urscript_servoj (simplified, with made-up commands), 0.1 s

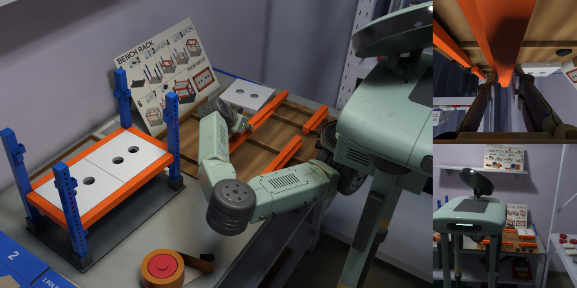R joints -75 100 85 130 44 49 -131, 587 -131 130, 0 -76 -65, 100 -1 1, 22. Torso joints 615. Base. Camera -3 942 1043, 42 -65 -63, -83 -56 2
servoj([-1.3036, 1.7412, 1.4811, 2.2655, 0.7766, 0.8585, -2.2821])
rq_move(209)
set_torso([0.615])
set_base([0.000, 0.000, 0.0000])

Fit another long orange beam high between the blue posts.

servoj([-1.2564, 1.7864, 1.4030, 2.1874, 0.7233, 0.9010, -2.2957])
rq_move(229)
set_base([0.000, 0.000, 0.0001])
